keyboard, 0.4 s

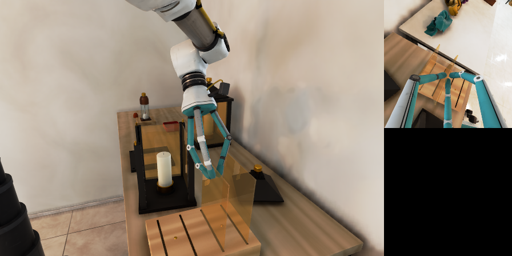R 45 273 439, 19 82 -55, -95 0 -32, 8, tips 0 -11 200, 9 5 200, -8 5 200. Camera 1250, 0 35 94, 100 1 0

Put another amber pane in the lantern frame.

> a3 r1 s1 x8 thumb 0 9 -2 index -9 -6 -2 middle 10 -6 -3
